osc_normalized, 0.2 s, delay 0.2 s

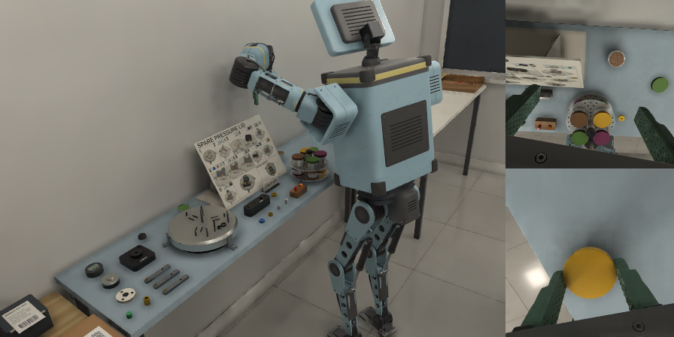R 452 -603 45, -2 8 -100, 99 12 -1, 57. L 470 201 337, 0 0 -100, 14 -99 0, 110. Base. Camera -1118 1244 895, 78 -46 -43, -54 -84 -7

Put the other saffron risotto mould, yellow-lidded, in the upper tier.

[0.001, 0.000, -0.013, 0.000, 0.000, 0.000, 0.15, 0.000, 0.000, 0.000, 0.000, 0.000, 0.000, -1.00, 0.000, 0.000, 0.000]
